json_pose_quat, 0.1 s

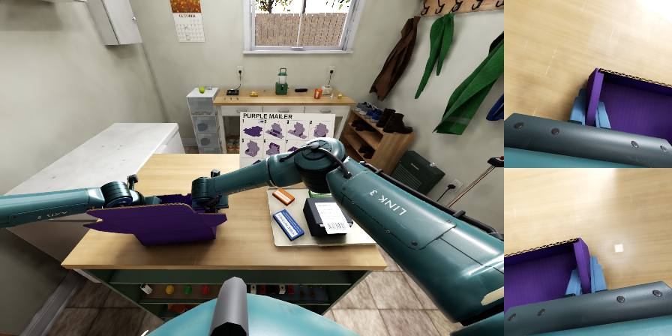R 530 91 26, 45 0 -89, 0 -100 0, 9. L 527 316 23, 43 0 -91, 1 -100 0, 9. Base. Camera 111 -9 540, 78 -7 -62, -9 -100 0
{"right": {"position": [0.530, 0.091, 0.026], "rotation": [0.001, 0.972, -0.001, 0.233], "gripper": 0.009}, "left": {"position": [0.527, 0.316, 0.023], "rotation": [0.001, 0.976, 0.003, 0.218], "gripper": 0.009}, "base": [0.000, 0.000, 0.000]}

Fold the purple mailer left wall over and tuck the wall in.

{"right": {"position": [0.531, 0.091, 0.017], "rotation": [0.002, 0.970, -0.001, 0.242], "gripper": 0.008}, "left": {"position": [0.530, 0.317, 0.023], "rotation": [0.002, 0.973, 0.004, 0.230], "gripper": 0.000}}
